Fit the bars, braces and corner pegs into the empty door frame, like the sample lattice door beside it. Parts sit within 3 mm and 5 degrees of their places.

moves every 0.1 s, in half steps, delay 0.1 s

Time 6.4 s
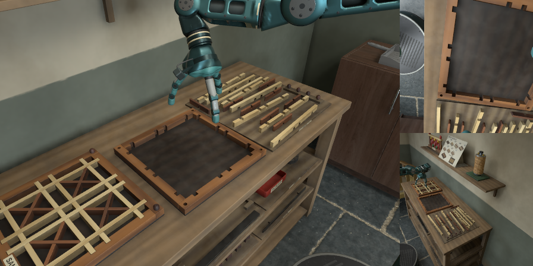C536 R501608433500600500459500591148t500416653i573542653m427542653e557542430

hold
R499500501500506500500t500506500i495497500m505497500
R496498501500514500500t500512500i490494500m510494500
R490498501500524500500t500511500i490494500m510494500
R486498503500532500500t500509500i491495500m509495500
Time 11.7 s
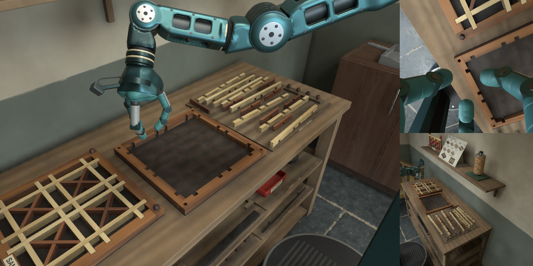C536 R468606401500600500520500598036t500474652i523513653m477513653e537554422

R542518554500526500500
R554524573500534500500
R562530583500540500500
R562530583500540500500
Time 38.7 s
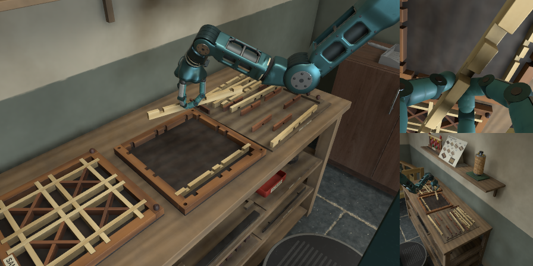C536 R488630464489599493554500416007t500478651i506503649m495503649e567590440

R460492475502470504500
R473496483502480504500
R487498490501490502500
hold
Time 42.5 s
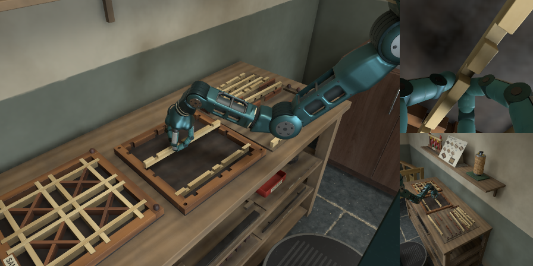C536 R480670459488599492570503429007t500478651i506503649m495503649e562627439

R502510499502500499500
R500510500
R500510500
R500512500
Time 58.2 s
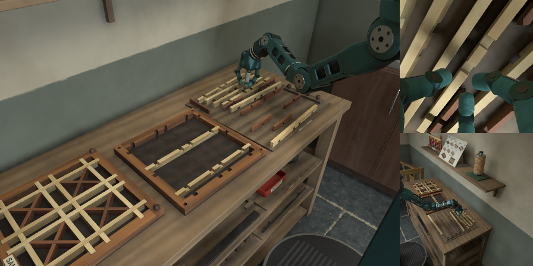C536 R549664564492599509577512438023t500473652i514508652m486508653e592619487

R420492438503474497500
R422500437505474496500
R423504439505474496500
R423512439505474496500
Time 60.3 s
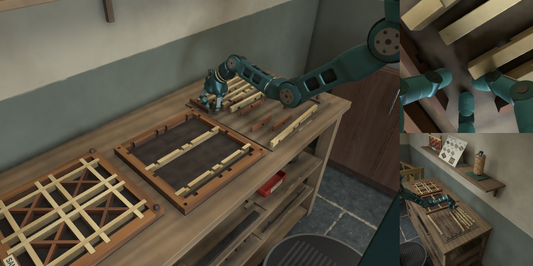C536 R514677536494599514596509474023t500473652i514508652m486508653e577623473

R492500507
R493500509m500500499
R490500508
R492500507
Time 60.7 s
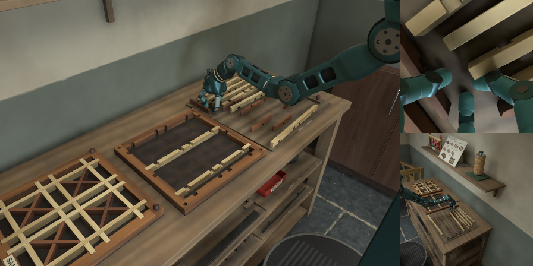C536 R513677538494599514596509474023t500473652i514508652m486508653e576621475

R492500507
R492498507m500500501
R497498503
R501494497
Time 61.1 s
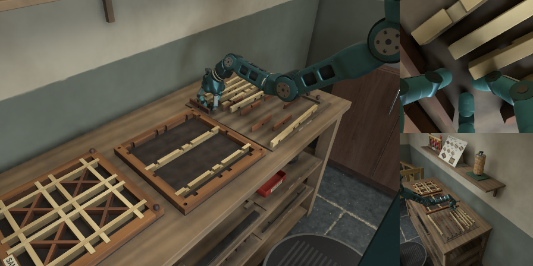C536 R511677539494599514596509474023t500473652i514508652m486508652e574619477

R503484497
R502474499
R500466500498500501500
R500466500
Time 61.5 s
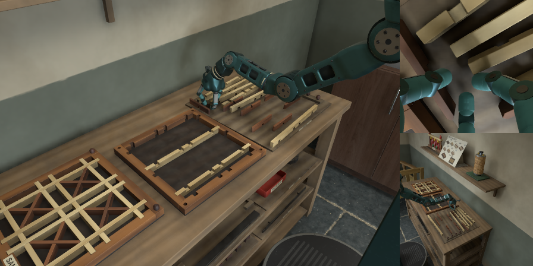C536 R511674539494599514596509474023t500473652i514508652m486508653e574619476

R500476500
hold
hold
hold
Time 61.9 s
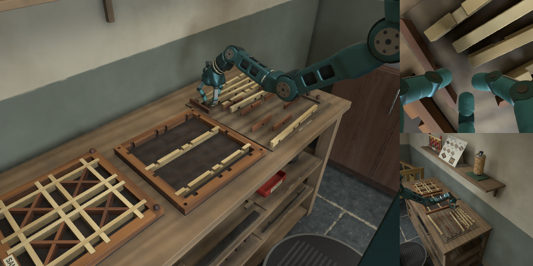C536 R511669539494599513596510474023t500473652i514508652m486508653e574619477

R513490512500504500500
R531482522498510501500
R554478536496516502500
R572480548495522504500
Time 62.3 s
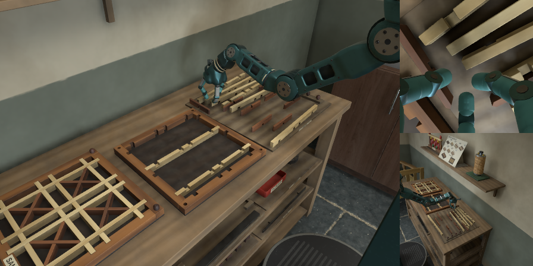C536 R514667541494599513595510471023t500473652i514508652m486508653e576619478

R581484555495526504500
R583490555495526504500
R581494555494526502500
R580500553495526504500
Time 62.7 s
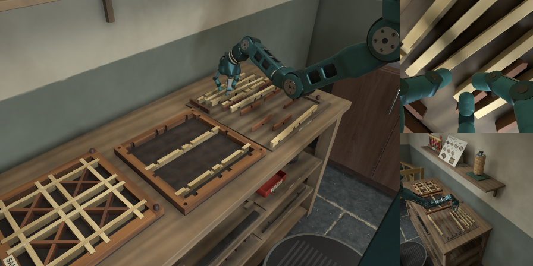C536 R530664552493599511588511454023t500473652i514508652m486508653e583620482

R581506555497526503500
R580512552497524503500
R567512548497520503500
R555514538497518503500
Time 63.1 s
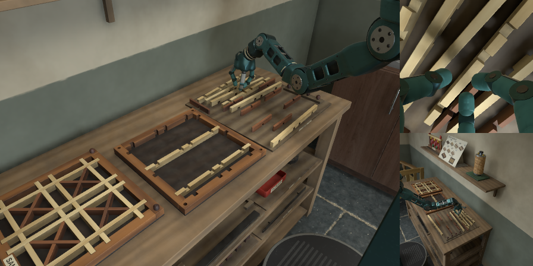C536 R547665563492599509578512439023t500473652i514508652m486508653e591618487

R539514527499514503500
R526516515500508500500
R512510508
hold
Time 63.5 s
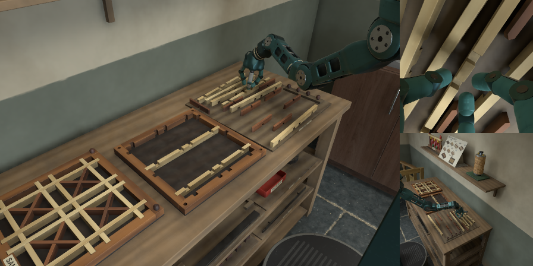C536 R556668569491599508571512431023t500473652i514508652m486508653e595617490

hold
hold
R499510498
R502522499
R502530499
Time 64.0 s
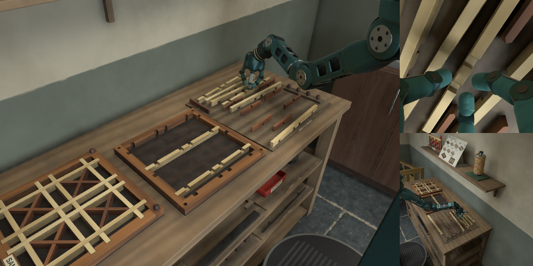C536 R556669570491599508571512431023t500473652i514508652m486508653e595617490

R500530500
R500524500
R500516500
R500508500
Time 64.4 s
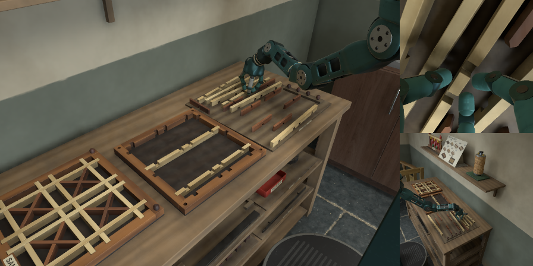C536 R556675570492599508571512431023t500473652i514508652m486508653e595617490

hold
hold
hold
Rt500506500i498499500m502499500
Rt500511500
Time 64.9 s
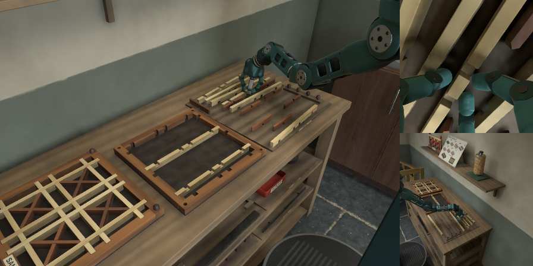C536 R556676570492599508571512431023t500473652i514508652m486508653e595617490

Rt500512500
Rt500502499i495497498m505497498
Rt500508494i485491491m516491490
Rt500516490i476486484m525486483
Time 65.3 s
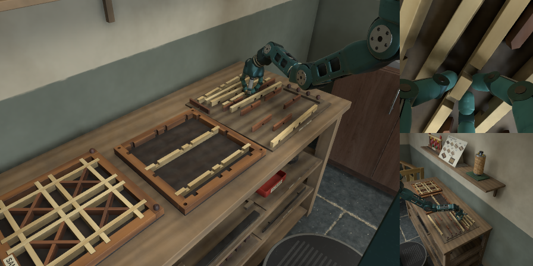C536 R556676570492599508571512431015t500479653i512507652m488507653e595617490

Rt500520489i478487484m523487483
R500498500t500523487
R500490500t500522488i479488483m522487482
R500482500
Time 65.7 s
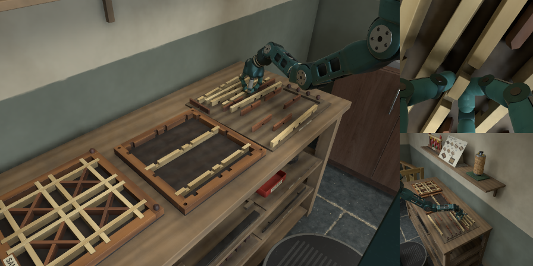C536 R556676570492599508571512431007t500479652i506503649m494503649e595617490

R500468500
R500456500
R500456500
R500466500
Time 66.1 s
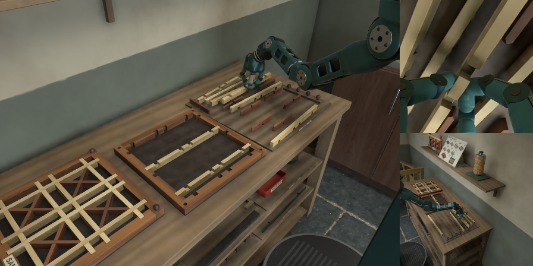C536 R556669570491599509571512431007t500478652i506503649m494503649e595617490

R500482500
hold
R500498500
hold
R498494501501498502500
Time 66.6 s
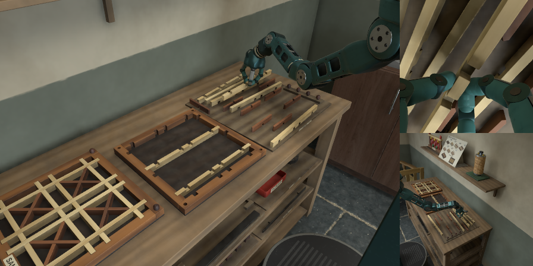C536 R556665570492599508571512431007t500478652i506503649m494503649e595617490

R490476502505486502500
R480456504512470504500
R467444505521450504500
R457444507526436505500
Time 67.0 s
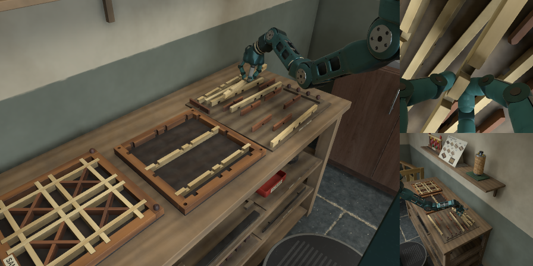C536 R553659570488598513580517443007t500478652i506503649m494503649e595616491

R450448505529430503500
R450456503530428500500
R447462502533428497500
R445466503535430496500
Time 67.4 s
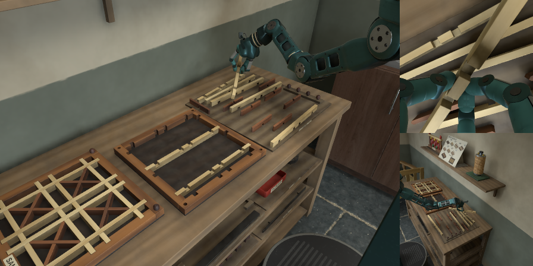C536 R543649572478594525597525494007t500478652i506503649m494503649e594612494

R445470499536430492500
R445472497537430489500
R443474493538432487500
R442476489537434485500
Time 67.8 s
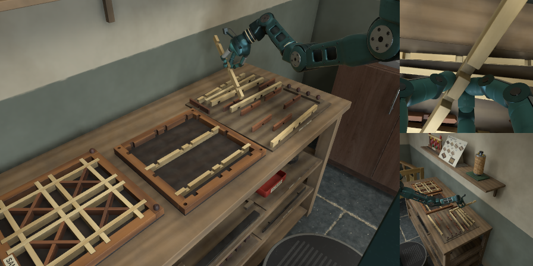C536 R531643572468588535588513546007t500478652i506503649m494503649e589604498

R441478488538434482500
R441478483540434481500
R441482479541436479500
R442484474540438477500
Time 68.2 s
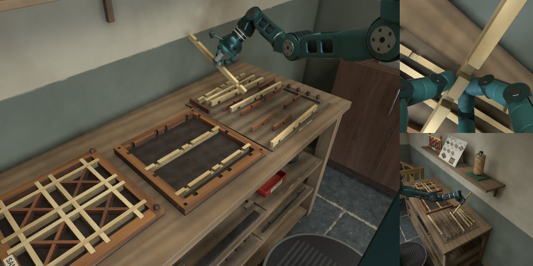C536 R518638569460581542556485581007t500478652i506503649m494503649e581594500

R440484470541438474500
R442486465541440473500
R443488461541440473500
R445490456540440471500
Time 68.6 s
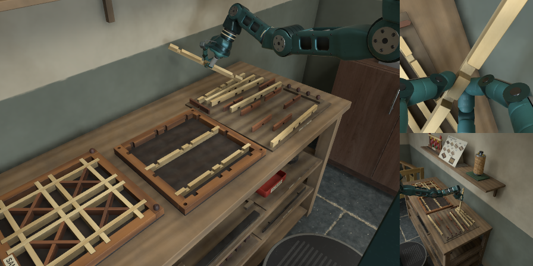C536 R506635562455576547512453587007t500478652i506503649m494503649e572589497

R447494450541440468500
R450496447541442468500
R452498442538442467500
R455498438538442465500
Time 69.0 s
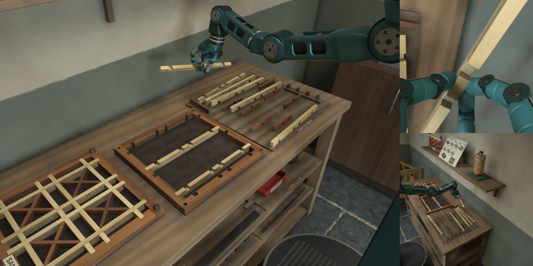C536 R495634552451572548464433565007t500478652i506503649m494503649e562591489

R460500434538440465500
R463504431538440465500
R468506427535440464500
R471506423534440462500
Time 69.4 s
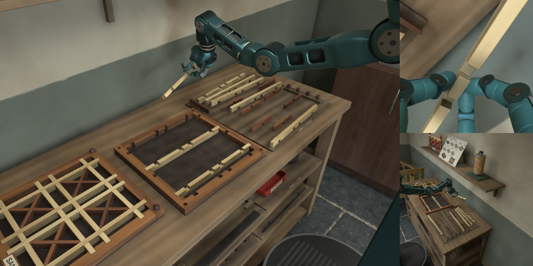C536 R487635538449572546428435522007t500478652i506503649m494503649e555596478

R477510423532440463500
R481512421530440464500
R487512421528438463500
R490514418526436463500
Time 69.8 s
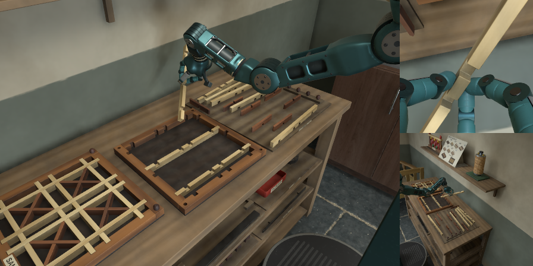C536 R482637522449576540414457473007t500478652i506503649m494503649e551604465

R494516418523436462500
R499520418523436462500
R503520419522434463500
R506522420518432465500
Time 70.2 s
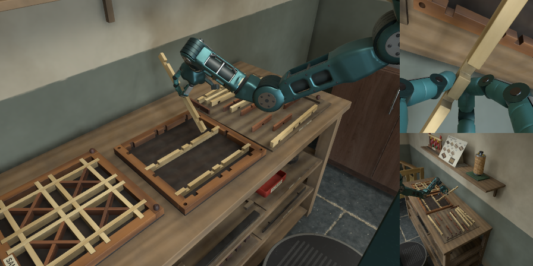C536 R481641504455583531429488431007t500478652i506503649m494503649e552613453

R511524422516432465500
R514528423513432464500
R517528426512430465500
R520530427508430467500
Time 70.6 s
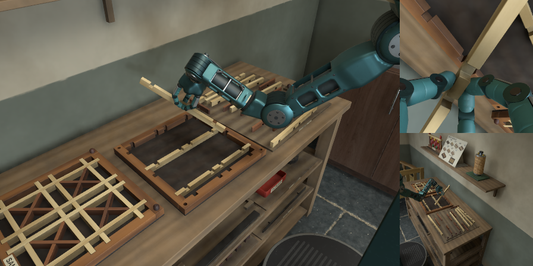C536 R484646487464591521471510405007t500478652i506503649m494503649e557622444

R522534428506430467500
R523538430503428466500
R525542434502428467500
R526546437500430470500
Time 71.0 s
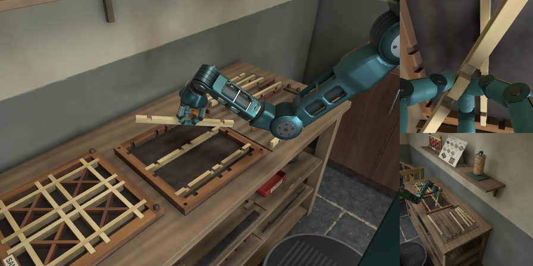C536 R489654472480597510524515404007t500478652i506503649m494503649e563628439

R526550446498438473500
R521550457495450478500
R516546470496462484500
R511536480498474490500
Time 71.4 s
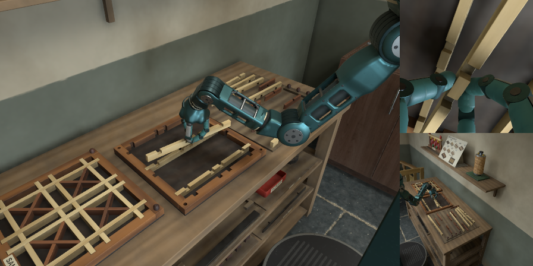C536 R494664461495600503563506422007t500478652i506503649m494503649e568632436

R507520491498486494500
R503506497499496498500
hold
hold
R500500500
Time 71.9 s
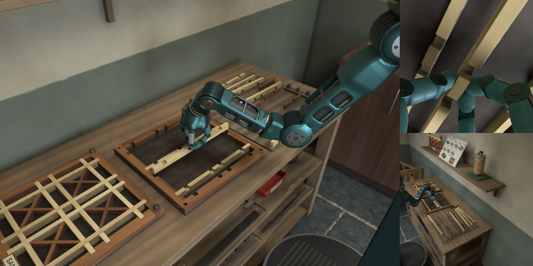C536 R495668459498600502570503428007t500478652i506503649m494503649e570633436

hold
R500502500e504492498
Re506486500
Re508480499
Re508476499
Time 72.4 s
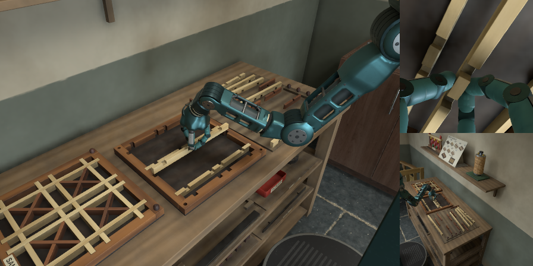C536 R495668459498600502570503428007t500478652i506503649m494503649e570632436

Re508470499
Re510466498
Re510464498
Re508462499
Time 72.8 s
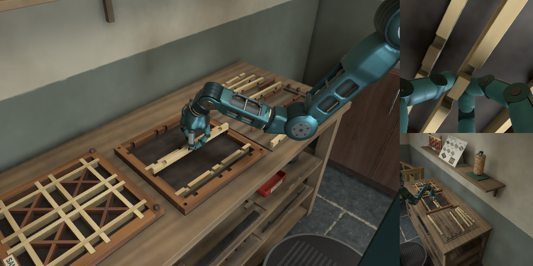C536 R495668459498600502570503428007t500478652i506503649m494503649e572626435

Re508462499
Re506462500
Re506462500
Re504462500
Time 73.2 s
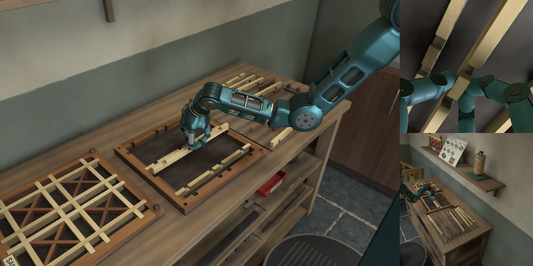C536 R495668459498600502570503428007t500478652i506503649m494503649e573618435

Re502466499
Re502472499
R502498499e502478499
R500496500e500484500
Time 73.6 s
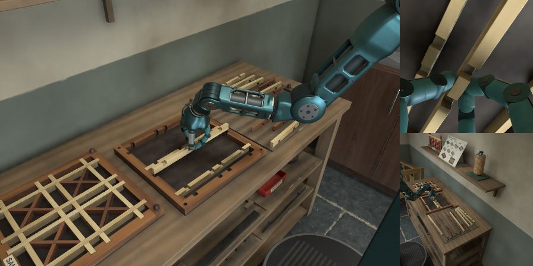C536 R495668459498600502570503428007t500478652i506503649m494503649e574611435

Re500490500
hold
hold
hold
R502508499
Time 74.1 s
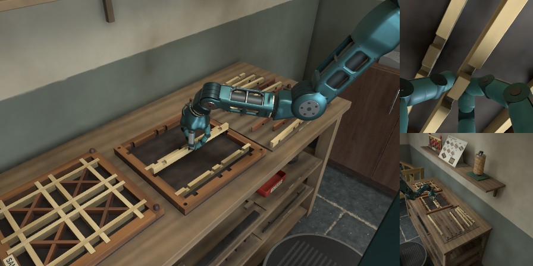C536 R495668459498600502570503428007t500478652i506503649m494503649e574608435

R502516499
R502516499
R500510500
R500510500
